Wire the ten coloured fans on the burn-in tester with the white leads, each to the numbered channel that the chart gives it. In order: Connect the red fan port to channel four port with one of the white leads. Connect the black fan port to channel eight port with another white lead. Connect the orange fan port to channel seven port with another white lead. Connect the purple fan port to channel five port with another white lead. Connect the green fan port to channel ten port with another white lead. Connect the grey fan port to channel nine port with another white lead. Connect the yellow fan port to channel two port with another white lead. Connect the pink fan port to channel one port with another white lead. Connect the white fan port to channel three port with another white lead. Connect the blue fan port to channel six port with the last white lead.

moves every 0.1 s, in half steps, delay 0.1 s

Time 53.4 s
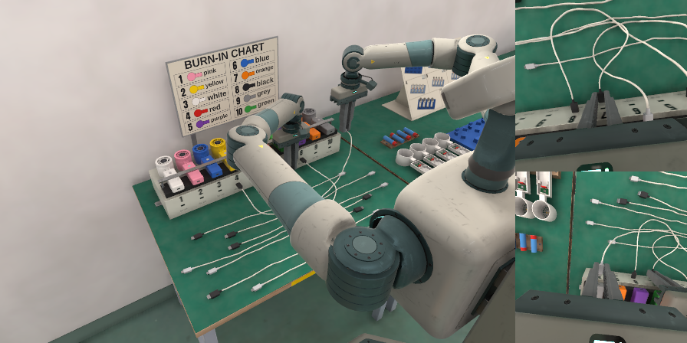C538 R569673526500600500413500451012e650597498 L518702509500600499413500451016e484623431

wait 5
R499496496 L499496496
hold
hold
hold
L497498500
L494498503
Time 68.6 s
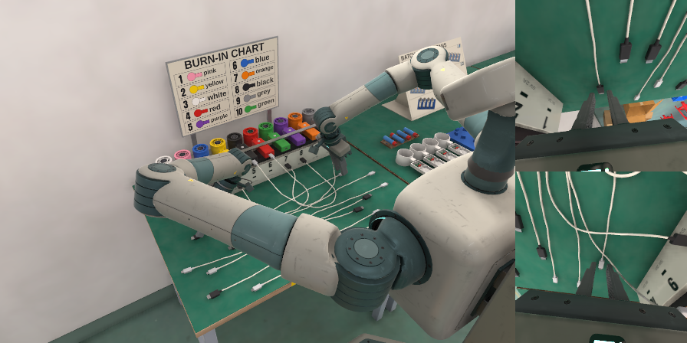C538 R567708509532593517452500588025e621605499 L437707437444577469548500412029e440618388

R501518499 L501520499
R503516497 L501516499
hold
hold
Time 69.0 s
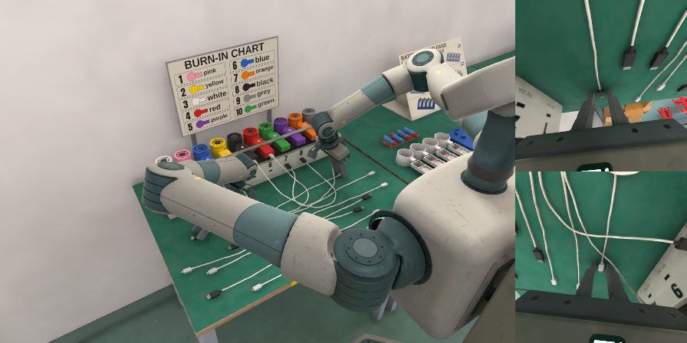C538 R567711509534592519452500588025e618607499 L437710437440573467548500412029e442621393

R501500499500500500475 L501498499500500500471
hold
hold
hold
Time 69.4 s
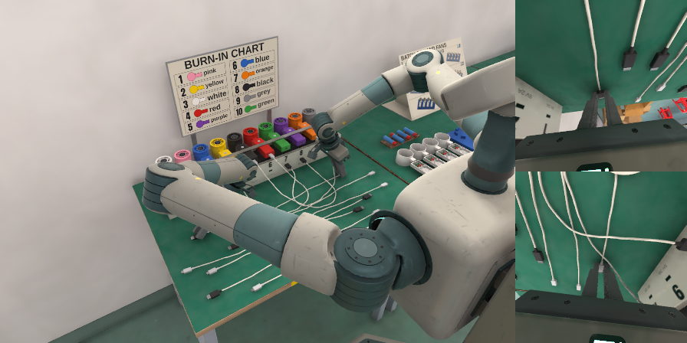C538 R567711509534592518452500588012e618607499 L437710437440573467548500412016e442621393

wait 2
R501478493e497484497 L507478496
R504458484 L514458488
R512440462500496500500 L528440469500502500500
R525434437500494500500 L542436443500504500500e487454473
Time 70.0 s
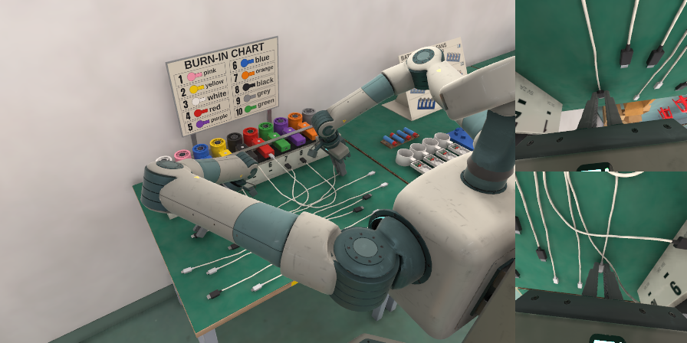C538 R567708508534592519452500588012e619605499 L438707437440573468548500412016e442619392

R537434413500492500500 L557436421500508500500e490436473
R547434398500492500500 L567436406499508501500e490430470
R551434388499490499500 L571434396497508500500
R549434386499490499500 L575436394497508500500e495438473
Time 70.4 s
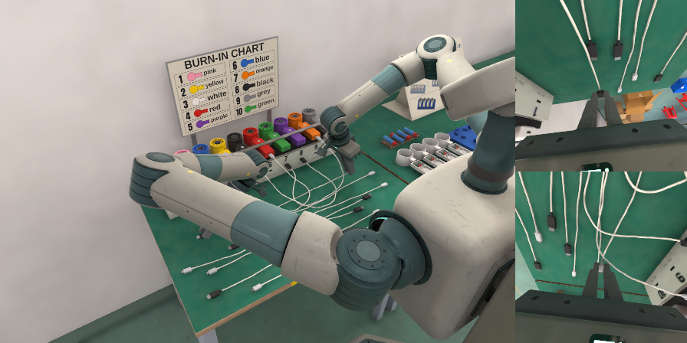C538 R573697493532592521447499585012e624594497 L448696423438573471543501410016e439608386

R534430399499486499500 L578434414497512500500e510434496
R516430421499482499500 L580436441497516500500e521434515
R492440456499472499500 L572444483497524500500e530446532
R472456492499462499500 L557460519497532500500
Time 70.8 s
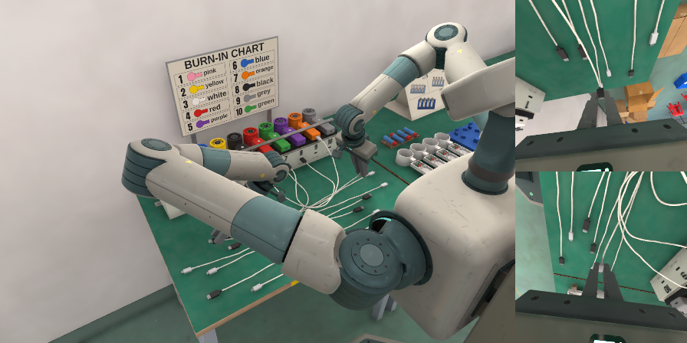C538 R577687480531592523441499581012e626588496 L459687413437573476537501407016e440600385

R459470519499454499500 L542472549499538501500
R455480532500450500500e491488494 L532480565500542500500
R455484537500450500500 L528484575500546500500
R455486537501450501500 L525484580500550500500
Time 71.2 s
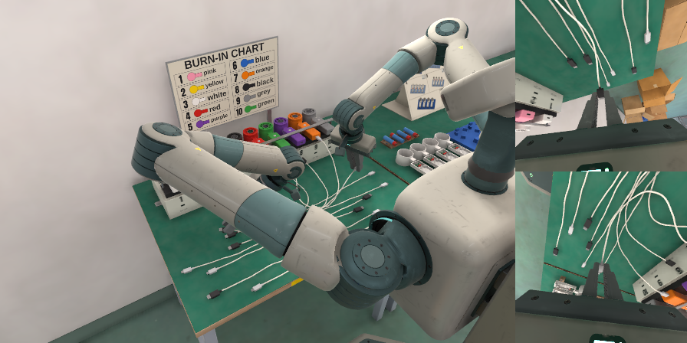C538 R571682482525592529423500564012e624584494 L465683420433573488517500402016e445595390

R455486537501450501500 L527486585500552500500
R455486537501452501500 L525484586501554499500
R457486539501452501500 L527484587501554499500
R457486539501452501500 L527484587501554499500
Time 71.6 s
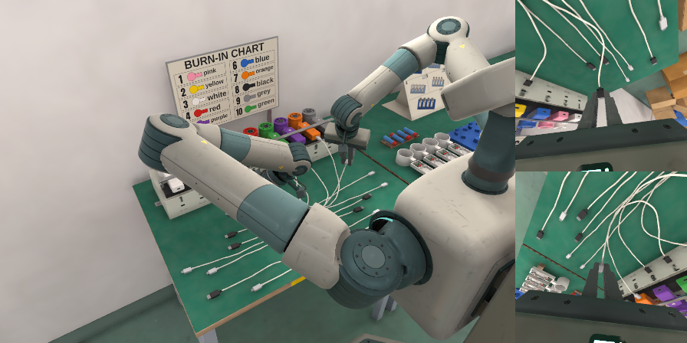C538 R564680488516592535409500541012e624583494 L469681433432573507490500401016e448592394

R457486539501452501500 L527486587501554501500
R457486539500452500500 L527486587501552501500e499498499
R455488540500452500500 L525484586501552501500
R455488537500452500500 L525484586501552499500
